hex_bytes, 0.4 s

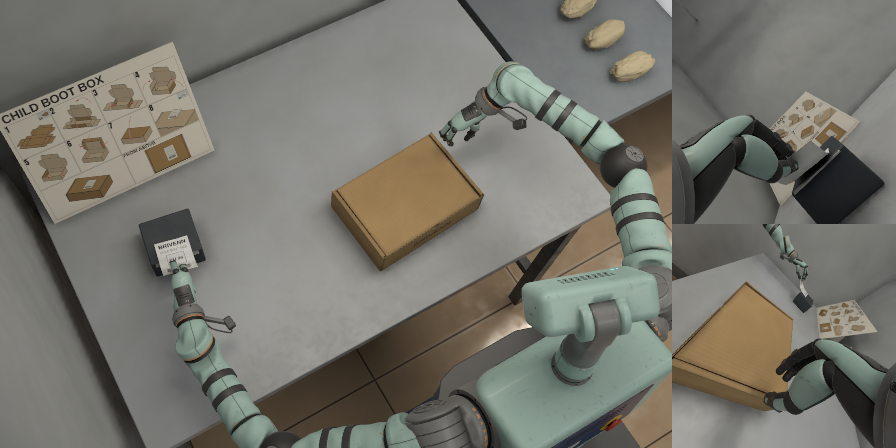R 335 1533 931, 2 100 0, -97 2 -25, 26, tips 13 20 105, 18 59 106, 4 59 105. L -286 1575 617, -27 67 69, 23 74 -63, 0, tips 13 -32 104, 18 -41 105, 4 -43 105. Base. Camera 1696, 3 91 42, 100 -3 0

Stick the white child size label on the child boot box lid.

7FC801803800800800AC38008008008008008008008008008037E5558800800800FFF8007DD7F27FD80F7F7800800800800800800
